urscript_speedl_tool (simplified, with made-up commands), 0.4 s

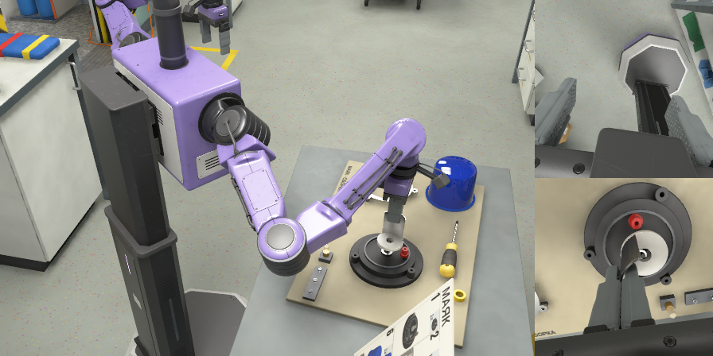R 261 876 983, 0 100 -1, -37 -1 -93, 5. L -177 749 1630, 0 100 0, 59 0 -81, 94. Base. Camera 1864, -2 61 79, 100 3 0

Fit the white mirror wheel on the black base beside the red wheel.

right: speedl(in_tool([-0.014, -0.003, 0.000, 0.01, 0.01, -0.28]), a=5)
right: rq_move(255)
left: speedl(in_tool([0.000, 0.000, 0.000, 0.00, 0.00, 0.00]), a=5)
left: rq_move(0)
set_base([0.000, 0.000, 0.000])
